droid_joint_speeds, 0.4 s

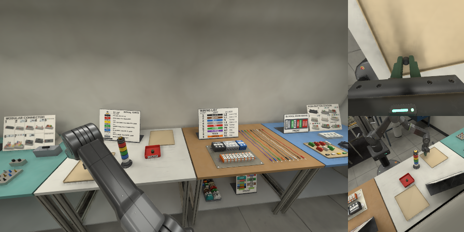R joints -49 64 53 0 63 150, 548 458 832, 0 0 -100, 98 -19 0, 14. Torso joints 455. Camera -77 -8 1528, 89 -11 -44, -12 -99 0

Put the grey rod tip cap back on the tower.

[0.08, -0.30, 0.03, 0.00, 0.27, -0.08, 1.00, 0.000]
